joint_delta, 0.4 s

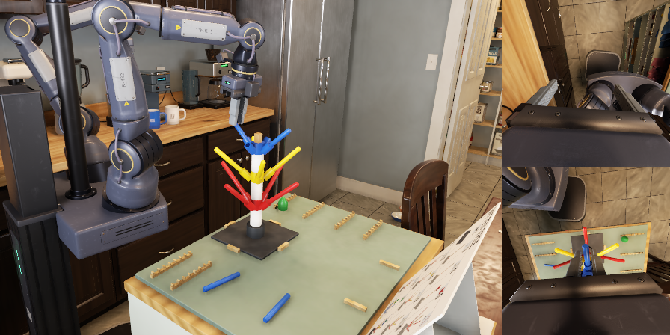R joints 63 -16 33 99 -1 91 50, 281 -353 339, -3 18 -98, 99 15 0, 17. L joints -33 -18 -6 99 -21 107 22, 250 251 407, 0 0 -100, 0 -100 0, 110. Torso joints 584. Base. Camera -404 -1168 580, 64 70 -33, 74 -67 2

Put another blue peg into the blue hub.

R500501500493500506500508 B500500500
